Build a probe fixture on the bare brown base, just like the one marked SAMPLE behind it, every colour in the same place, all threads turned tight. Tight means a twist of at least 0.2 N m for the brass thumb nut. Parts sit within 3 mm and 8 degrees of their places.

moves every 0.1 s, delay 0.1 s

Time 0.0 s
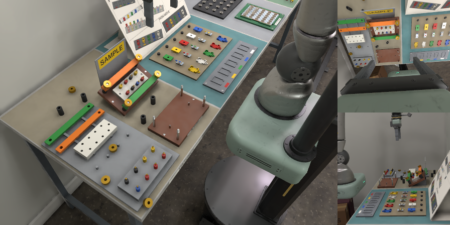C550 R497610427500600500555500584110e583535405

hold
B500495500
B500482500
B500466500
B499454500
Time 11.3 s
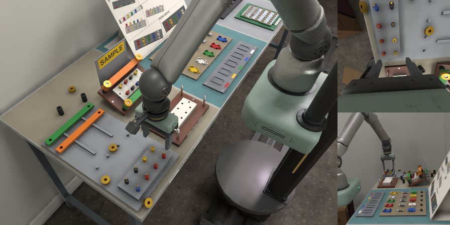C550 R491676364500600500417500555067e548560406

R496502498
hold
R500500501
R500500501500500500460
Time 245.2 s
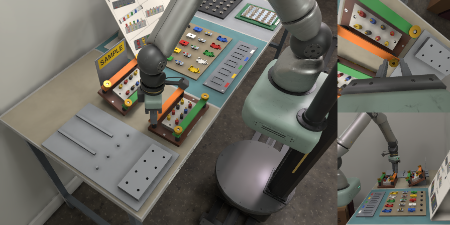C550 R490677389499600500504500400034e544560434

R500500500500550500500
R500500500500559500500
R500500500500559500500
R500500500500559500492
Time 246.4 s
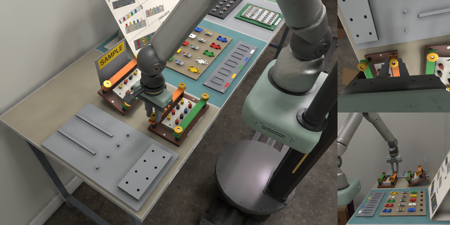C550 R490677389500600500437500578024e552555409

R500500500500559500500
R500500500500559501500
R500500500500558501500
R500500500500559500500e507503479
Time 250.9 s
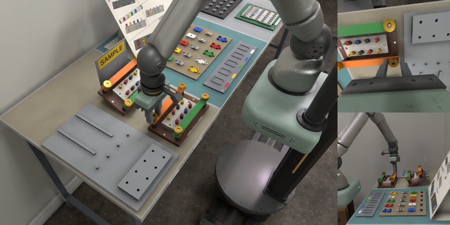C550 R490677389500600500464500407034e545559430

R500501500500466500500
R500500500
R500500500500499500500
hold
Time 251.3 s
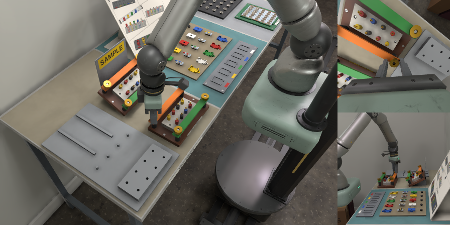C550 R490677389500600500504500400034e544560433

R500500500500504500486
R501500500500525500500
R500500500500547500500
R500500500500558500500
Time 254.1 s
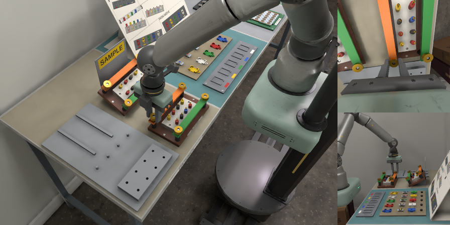C550 R490677389500600499572500430025e561562382

R500500501500512500500
hold
hold
R501500501500475500510
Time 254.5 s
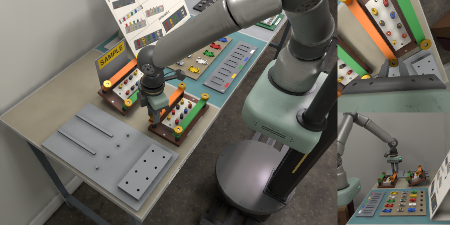C550 R490677389500600500547500412025e561563378

R501500501501450500509
R500500500500441500500e495492518
R500500499500440500500
R500500500500440500500
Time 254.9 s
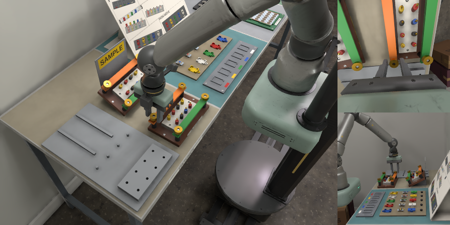C550 R490678389500600500593500463034e559560386

R500500500500441500500
R500500499500441500500
R500500500500441500500
R500500500500441500500
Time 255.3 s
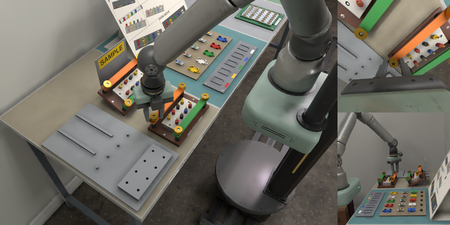C550 R490678389500600500592500540034e557558393

R500500500501441500500
R500500500501441500500
R500499500500442500500
R500499500500442499500e495499516
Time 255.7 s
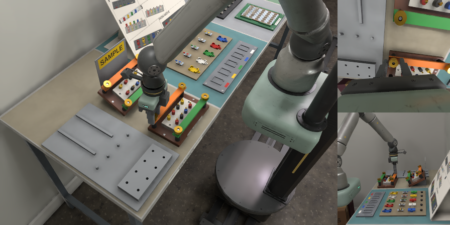C550 R490678389499600500515500599034e554556404

R500500500500441499500
R500501500500441500500
R499500501500441500500
R500500500500441500500
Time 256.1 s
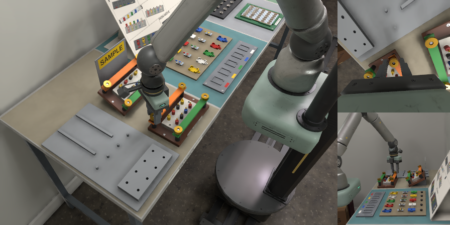C550 R490677389500600500441500580034e552556410

R500501500500441500500
R500500500500441500500
R500500500500441500500
R500500500500441500500e495502515
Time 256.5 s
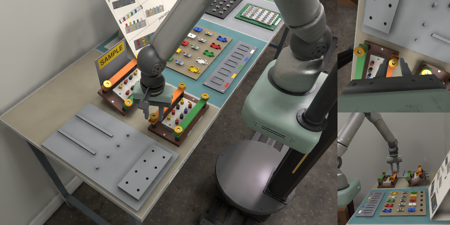C550 R490677389500600500400500504034e549556418

R500500500500441500500
R500500500500441500500
R500500501500441500500
R500500500500441500500
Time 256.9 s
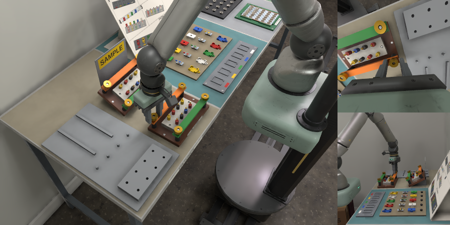C550 R490677389500600500444500417034e546559428

R500501499500446500500
R500500500500466500500
hold
R500500500
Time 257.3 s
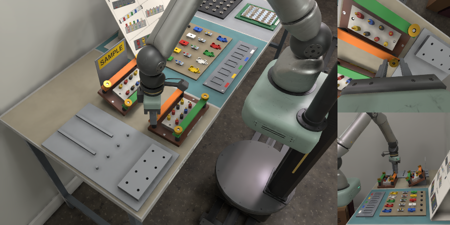C550 R490677389500600500504500400034e544561433

hold
R500500500500504500486
R500500500500525500500
R500500500500547500500
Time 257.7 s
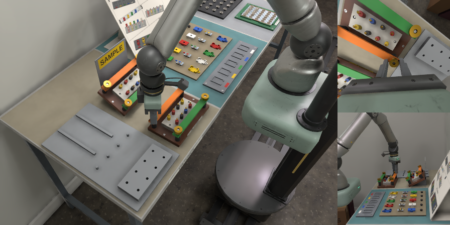C550 R490677389500600500497500400025e544560432

R500500500500557500500
R500500500500559500500
R500500500500560500490
R500500500500559500500
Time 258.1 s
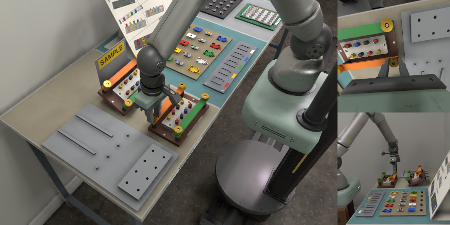C550 R490677389500600500430500428025e546558426

R500500500500559500500e508495477
R500500500500559500500
R500500500501559500500
R500500500501559500500
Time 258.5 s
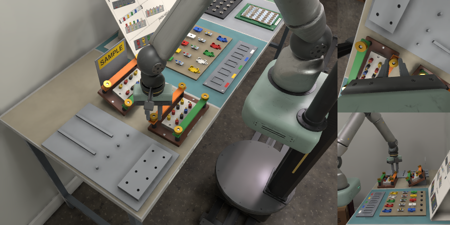C550 R490678389500600499400500510025e549556417

R500500500500559500500
R500500500500559500500
R500500500500559500500
R500500500500559500500
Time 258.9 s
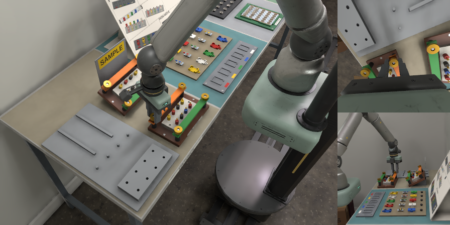C550 R490678389500600500455500590025e553556407

R500500500500559500500
R500500500500559500500
R500500500500559500500e507503479
R500500501500559500500
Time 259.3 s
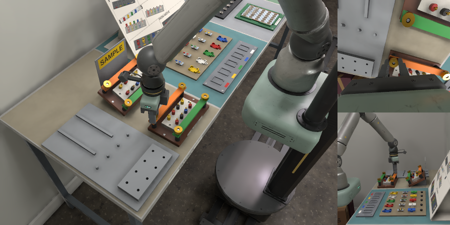C550 R490678389500600500532500595025e554556401

R500500501500559500500
R500500501500558500500
R500500501501559500500
R500500501501559500500
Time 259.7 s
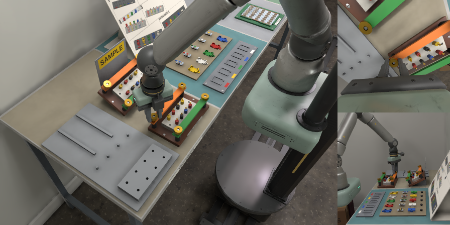C550 R490678389500600499594500535025e557558393

R500500501500559500500
R500500501500559500500e507509477
R500500501501559500500
R500500501501555500500
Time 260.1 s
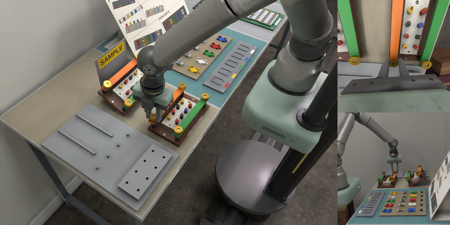C550 R490678389500600499579500439025e561562381

R500500501500534500500
R500500501500512500500
hold
hold
